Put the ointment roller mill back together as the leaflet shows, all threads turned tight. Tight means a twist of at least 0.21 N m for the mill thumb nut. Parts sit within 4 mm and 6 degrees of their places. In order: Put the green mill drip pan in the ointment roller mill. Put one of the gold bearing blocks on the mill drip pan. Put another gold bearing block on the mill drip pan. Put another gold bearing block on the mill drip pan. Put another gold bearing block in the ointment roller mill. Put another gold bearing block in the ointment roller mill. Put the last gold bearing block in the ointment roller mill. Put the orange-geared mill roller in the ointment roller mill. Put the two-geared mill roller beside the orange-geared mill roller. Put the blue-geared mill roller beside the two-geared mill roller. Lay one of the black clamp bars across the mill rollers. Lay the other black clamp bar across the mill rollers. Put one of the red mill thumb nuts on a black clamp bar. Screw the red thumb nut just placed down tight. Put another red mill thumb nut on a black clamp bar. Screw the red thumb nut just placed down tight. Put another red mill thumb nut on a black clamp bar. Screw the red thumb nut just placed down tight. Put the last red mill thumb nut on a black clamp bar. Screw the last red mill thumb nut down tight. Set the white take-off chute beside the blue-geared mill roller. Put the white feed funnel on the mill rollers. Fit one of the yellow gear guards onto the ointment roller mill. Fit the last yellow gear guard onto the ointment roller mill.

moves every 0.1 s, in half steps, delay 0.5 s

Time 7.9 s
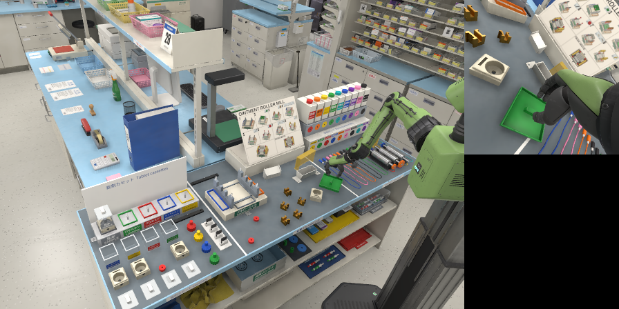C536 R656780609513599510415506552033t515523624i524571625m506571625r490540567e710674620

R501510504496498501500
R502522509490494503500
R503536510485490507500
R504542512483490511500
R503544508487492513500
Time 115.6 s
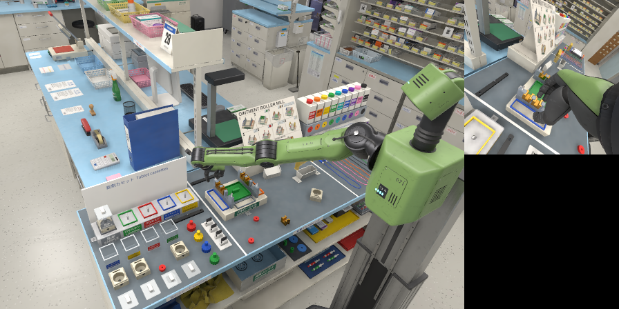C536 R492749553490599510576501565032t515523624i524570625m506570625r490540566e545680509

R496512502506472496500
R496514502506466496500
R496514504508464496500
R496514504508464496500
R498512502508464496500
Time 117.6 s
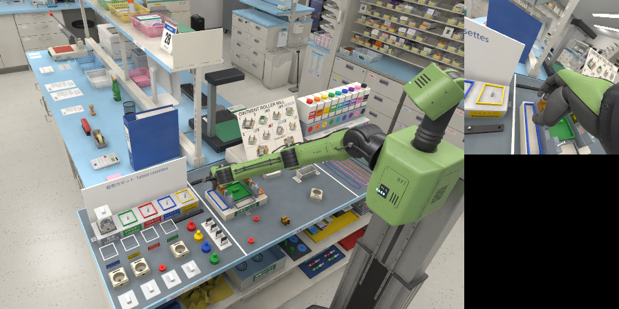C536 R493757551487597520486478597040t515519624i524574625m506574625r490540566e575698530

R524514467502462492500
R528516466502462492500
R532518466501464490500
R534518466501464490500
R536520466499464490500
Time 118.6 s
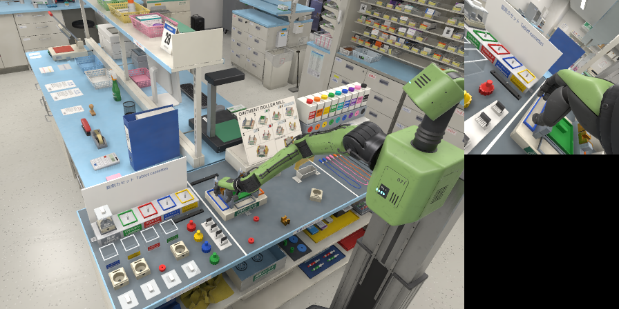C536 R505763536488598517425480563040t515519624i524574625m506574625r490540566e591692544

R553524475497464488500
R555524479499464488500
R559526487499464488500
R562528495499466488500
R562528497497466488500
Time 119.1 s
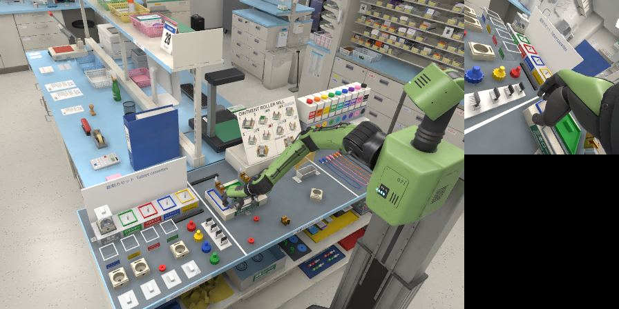C536 R517769527493599513407489535040t515519624i524574625m506574625r490540566e597687550

R562524497497464488500
R564522499497464490500
R564522504497464490500
R565524516499464490500
R566524528500464492500
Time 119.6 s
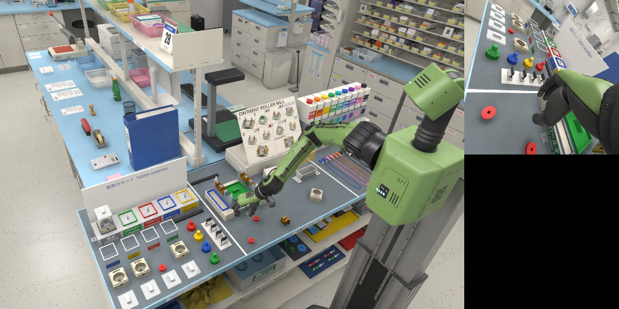C536 R533776522500599511400500500040t515519624i524574625m506574625r490540566e603681554

R566524538500464492500
R566522542500464494500
R561518549502466496500
R555514551502470498500
R543510546502478498500
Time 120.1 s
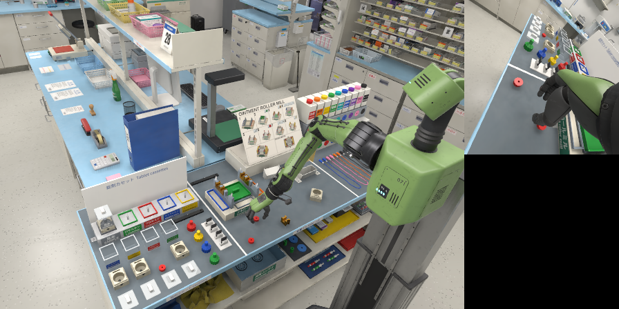C536 R550783524506599511406509467040t515519624i524574625m506574625r490540566e608676557

R530506534502484500500
R515502519
hold
hold
R500498498500500500500
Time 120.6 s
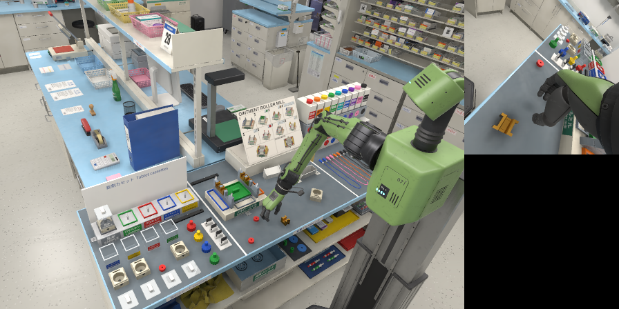C536 R565788535506599513419513442040t515519624i524574625m506574625r490540566e612673559

hold
hold
hold
R500500500
R502502502498502500500
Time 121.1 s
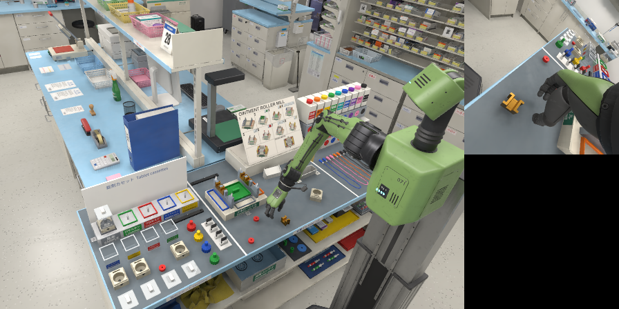C536 R569789540505599514424513437040t515519624i524574625m506574625r490540566e613672559

R508502504492504500500
R512504505486504499500
R517504509482506499500
R517502509482506499500
R514502507486506501500
R508500504492504500500
R504500500
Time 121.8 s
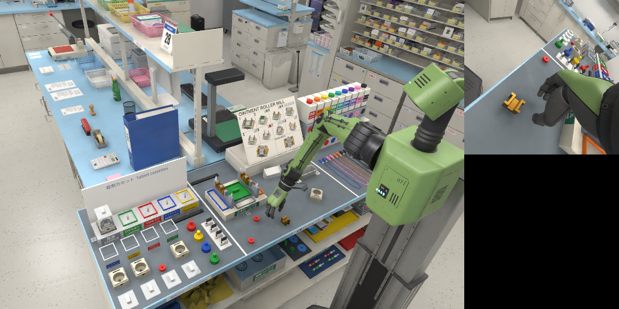C536 R570789540506599509423510437040t515519624i524574625m506574625r490540566e614673559

hold
hold
hold
R509500489
R521502479500498498500
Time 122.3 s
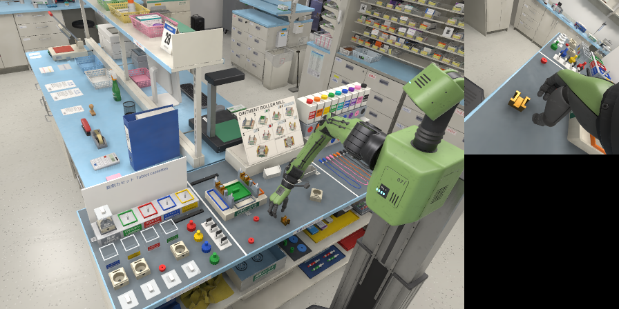C536 R573790542506600498420504440040t515519624i524574625m506574625r490540566e617675558

R532504470
R538506464498500498500
R534514470498502502500
R525522481500504506500
R510526493502504506500
R498522502502504506500
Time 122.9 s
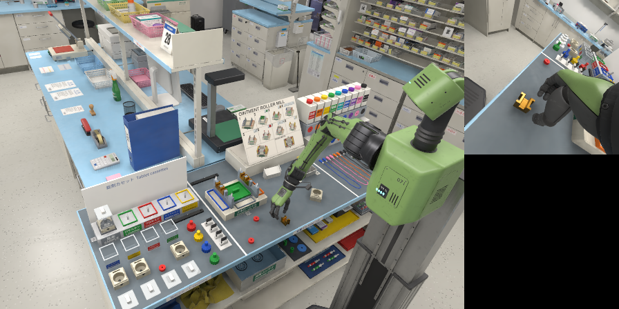C536 R577790538507600498421504439040t515519624i524574625m506574625r490540566e619675558

R496512504
hold
hold
Rt500504500i500496500m500497500
Rt500512500i500488500m500489500
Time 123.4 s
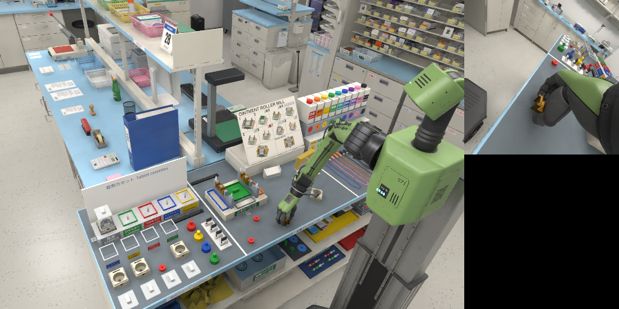C536 R582796534503600498419501442040t515519624i524574625m506574625r490540566e627681555

Rm500489500
Rt500510500i499488500m500489500
Rt500502500i499499500m500499500
Rt501506498i499497499m500499499r500500499
Rt502515495i499495497m500496497r500500497
Rt502518494i499491497m499492497
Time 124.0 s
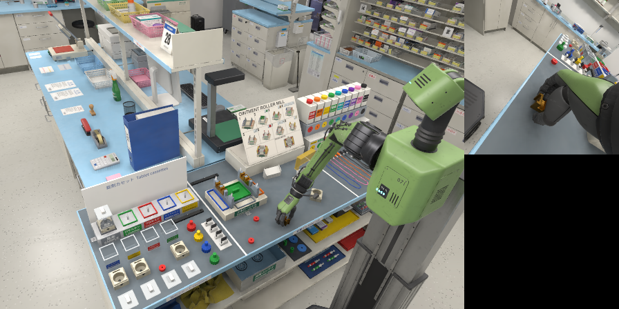C536 R582796534502600498419501442027t515526624i524568626m506568625r490540566e627682554

Rm499492497r500500497
Rt502518495i498488497m499490497r500500497
hold
Rr500500497
Rt502519494i499490497m500492497r500501497
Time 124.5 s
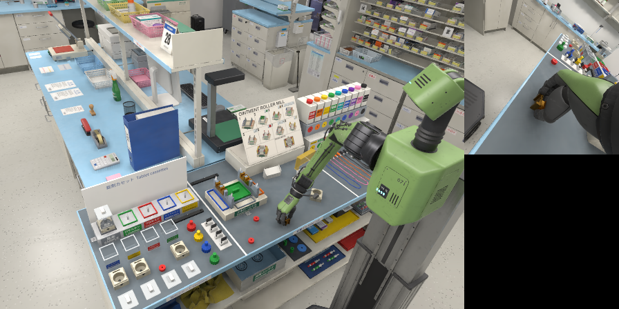C536 R582796534502600498419501442021t515529624i524565625m507565625r490541564e627682554

R500498500
R498484500500498496500r500501497
R496470498498494492500
R488460501495490490500
R476456505495488490500t501519494r500501499
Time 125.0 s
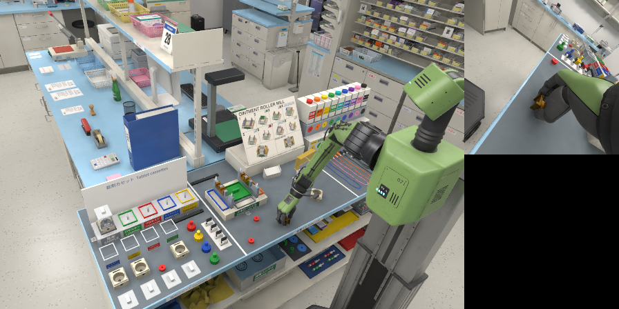C536 R582796534502600498419501442020t515529624i523563625m506564625r490541560e627682554

R447454513496482496500
R419452520496476500500
R407450525494476500500
R407446525494482498500
R409444525494488494500
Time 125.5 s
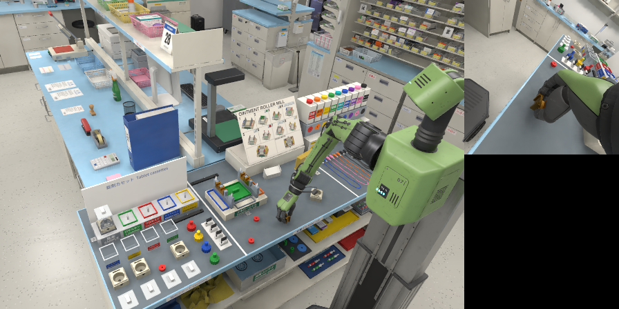C536 R581791534507600497421504439020t515529624i524563625m506564625r490542556e622676558

R409442525496492494500
R411442525496498494500
R411440523498500494500
R409440523500504496500
R411440521500508498500
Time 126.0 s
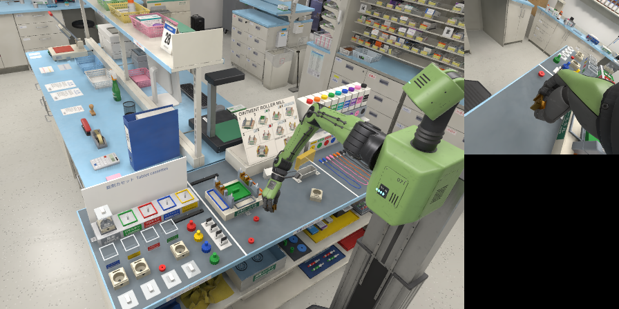C536 R559776540511599493435502424020t514529624i524563625m506564625r490543556e595662560

R413442521500512500500
R415440521500514502500
R421444518500518504500
R433452516500520504500
R449462515498518504500
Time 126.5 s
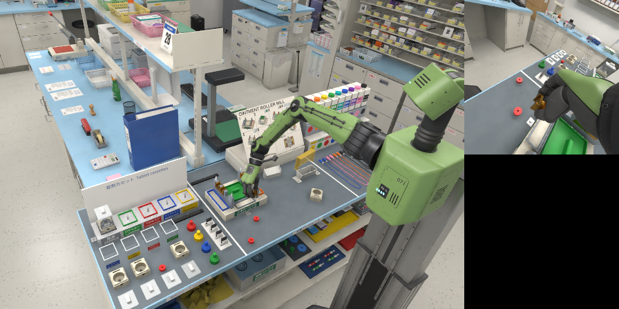C536 R535761546517598491435504424020t514529624i524563625m506564625r490543556e579655555

R463472512498514502500
R480486505498508502500
hold
Rt503519494
hold
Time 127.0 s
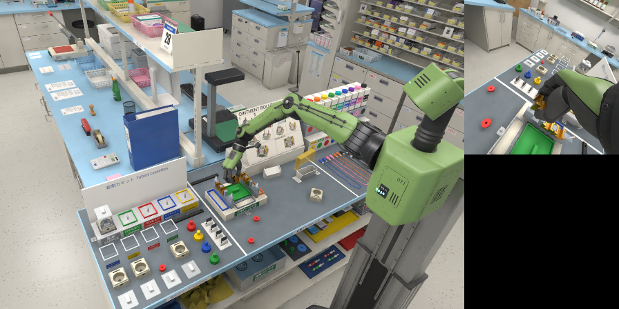C536 R514746551514598488425502434020t514529624i524563625m506564625r490543556e572651552

R502500500
R502510500e500508500
R500526500e500524500
R500540500e498538500
R498544500e498544500
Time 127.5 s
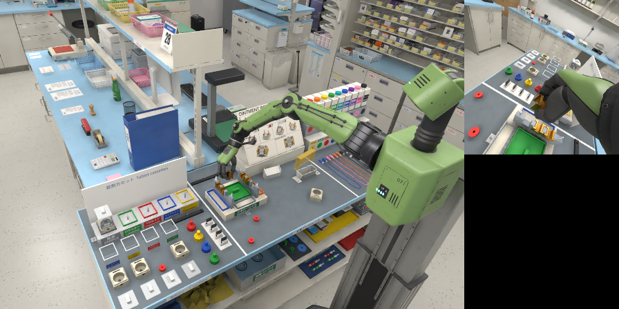C536 R511744552512598486422501438020t514529624i524563625m506564625r490543556e572651552

R498538500e498538498
R500522500e498524500
hold
R502498498
hold
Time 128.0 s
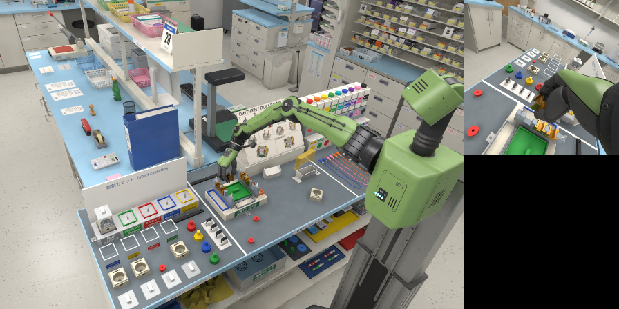C536 R511749552512598486421501438020t514529624i524563625m506564625r490543556e572656552

hold
hold
R500512500504504500500
R500526498508510504500
R502540498512512507500
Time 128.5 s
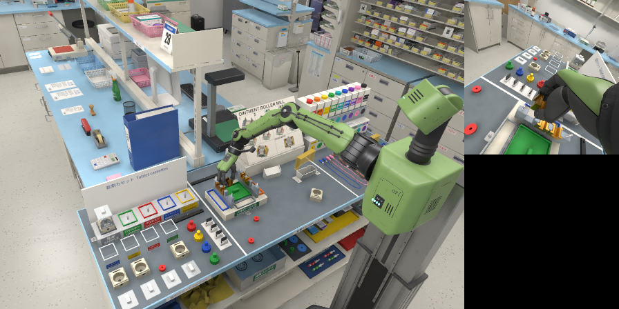C536 R511754552512598486422501438020t514529624i524563625m506564625r490543556e572662552

R502546496517512511500
R502540496515510511500
R502528498511508509500
R500514498
hold
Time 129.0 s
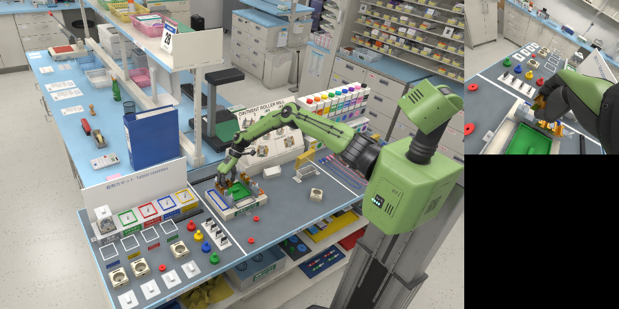C536 R511760552509599491418502443020t514529624i524563625m506564625r490543556e573663553

hold
hold
hold
hold
hold
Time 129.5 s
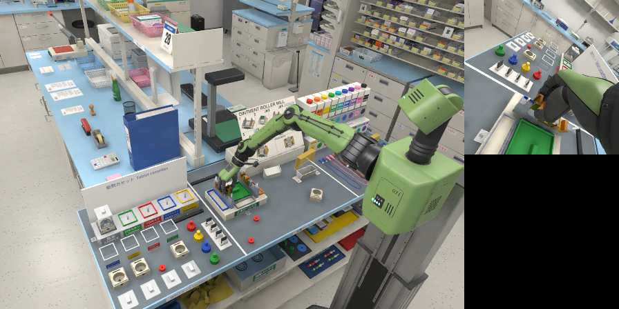C536 R511766552502600499415501448020t515529624i524563625m506564625r490543556e576665554

R502498502
hold
hold
R500500500
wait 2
R502498500
R504498502
hold
R502498500500498500500
hold
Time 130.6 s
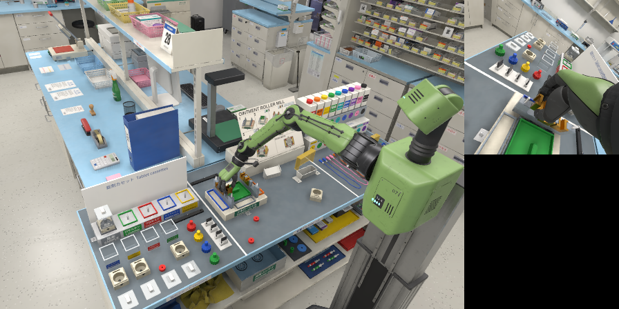C536 R511766553502600498415501447020t515529624i524563625m506564625r490543556e576666554

hold
hold
R498500498
hold
hold
hold
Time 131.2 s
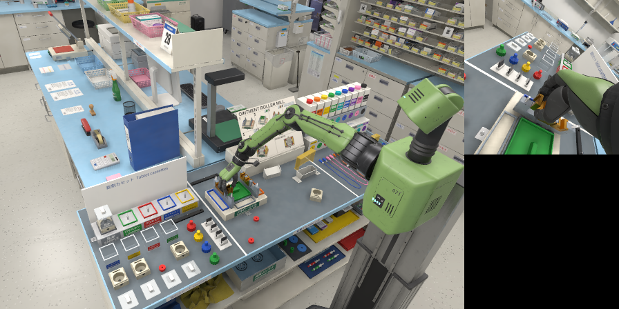C536 R511766553502600498415501447020t515529624i524563625m506564625r490543556e577665554

hold
hold
hold
hold
R500500498
R500500498498502500500
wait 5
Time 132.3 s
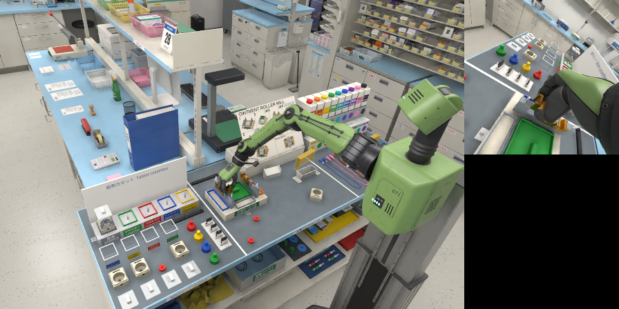C536 R511766553502600498415501447020t515529624i524563625m506564625r490543556e577666554

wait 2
R500502498
hold
R500504500
R500504500
R502506500
R500506500
R500508500
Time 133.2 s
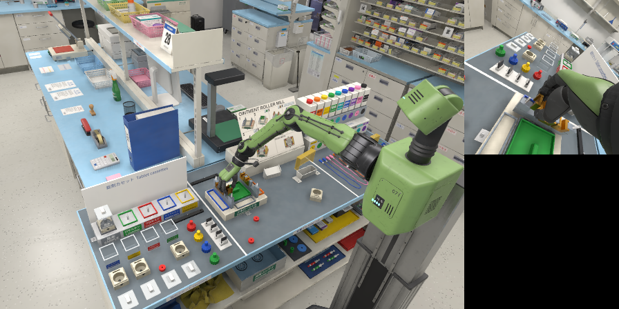C536 R511767552502600497415501447020t515529624i524563625m506564625r490543556e577666554

R500506498
R500508498e500508500
R500508500e500510500
R500510500e500512500
R500508500e500510500
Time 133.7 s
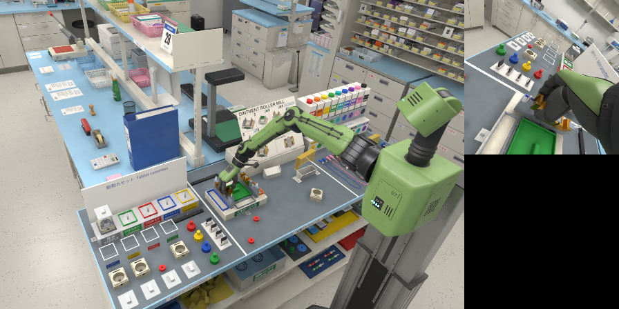C536 R511769553502600497415501447020t515529624i524563625m506564625r490543556e577668554

R500510498e500510500
R500508498e500510500
R500508500e500510500
R500508500e500510500
R500508500e500510500
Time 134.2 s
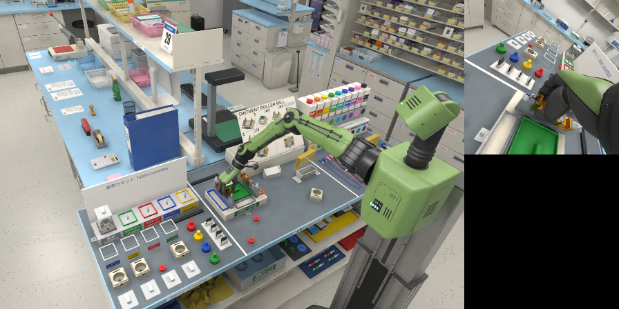C536 R511771552502600497415501447020t515529624i524563625m506564625r490543556e577670554

R500508498e500510500
R500508498e500508500
R500506500
R500506500
hold
